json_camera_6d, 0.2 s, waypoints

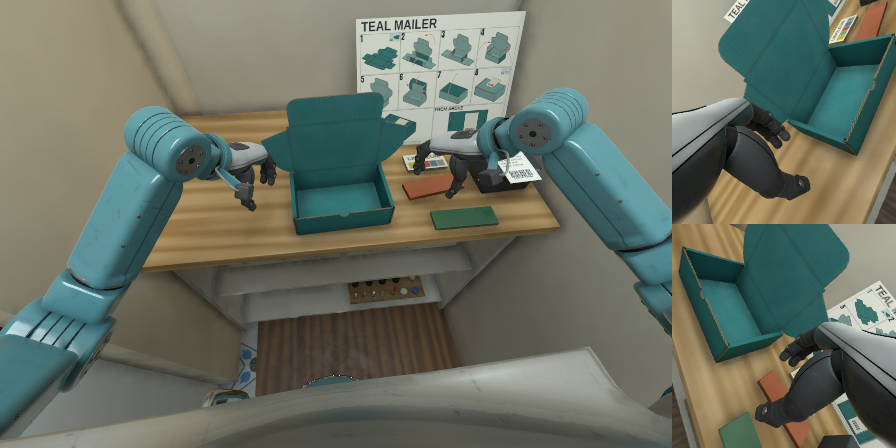R 202 -89 576, 0 55 83, -60 -67 44, 67, tips 16 8 125, 21 89 126, 4 92 125. L -147 -63 547, 0 55 83, -32 79 -52, 52, tips 15 -13 125, 21 -80 125, 4 -80 125. Base. Head -8 57. Camera 1396, 0 -55 -83
{"right": {"position": [0.202, -0.089, 0.576], "rotation": [-0.797, 0.502, -0.335, -0.603, -0.667, 0.438], "gripper": 0.067, "thumb": [0.016, 0.008, 0.125], "index": [0.021, 0.089, 0.126], "middle": [0.004, 0.092, 0.125]}, "left": {"position": [-0.147, -0.063, 0.547], "rotation": [0.946, 0.270, -0.179, -0.324, 0.787, -0.524], "gripper": 0.052, "thumb": [0.015, -0.013, 0.125], "index": [0.021, -0.080, 0.125], "middle": [0.004, -0.080, 0.125]}, "base": [0.000, 0.000, 0.000], "head": [-0.137, 0.987]}

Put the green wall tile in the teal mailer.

{"right": {"position": [0.231, -0.082, 0.580], "rotation": [-0.886, 0.388, -0.254, -0.463, -0.745, 0.480], "gripper": 0.069, "thumb": [0.015, 0.003, 0.124], "index": [0.021, 0.091, 0.125], "middle": [0.004, 0.090, 0.125]}, "left": {"position": [-0.147, -0.063, 0.547], "rotation": [0.946, 0.270, -0.179, -0.324, 0.787, -0.525], "gripper": 0.052, "thumb": [0.015, -0.013, 0.124], "index": [0.022, -0.080, 0.126], "middle": [0.004, -0.080, 0.125]}, "base": [0.000, 0.000, 0.000], "head": [-0.134, 0.987]}
